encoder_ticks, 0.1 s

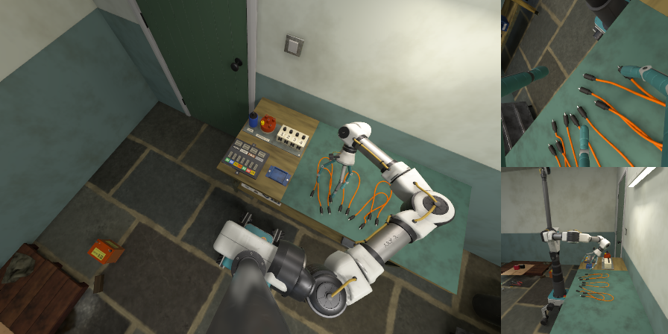R joints 98 34 -108 91 123 -105 45, 447 -208 149, -63 -14 -76, 75 14 -65, 120, tips 0 -66 200, 58 33 200, -58 33 200. Torso joints 390. Base. Camera 43 19 1070, 32 18 -93, 47 -88 -1
3161,2435,818,3084,3445,848,2557,120,0,-66,200,58,33,200,-58,33,200,390,0,0,2048

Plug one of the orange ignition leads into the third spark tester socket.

3156,2385,775,3033,3433,831,2471,101,0,-55,200,48,28,200,-48,28,200,389,0,0,2048
